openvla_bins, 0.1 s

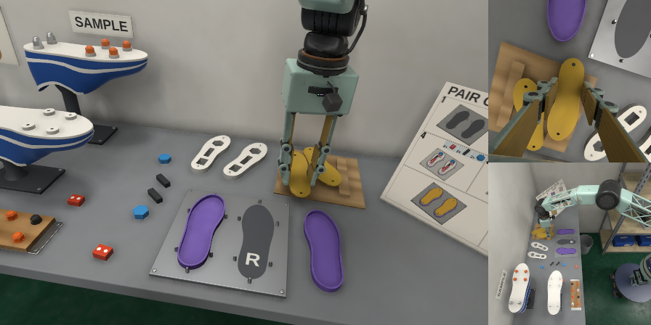R 124 23 707, -6 82 56, -100 -4 -6, 45. Camera 453, 7 -82 -56

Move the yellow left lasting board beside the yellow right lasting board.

128 129 129 128 128 128 51
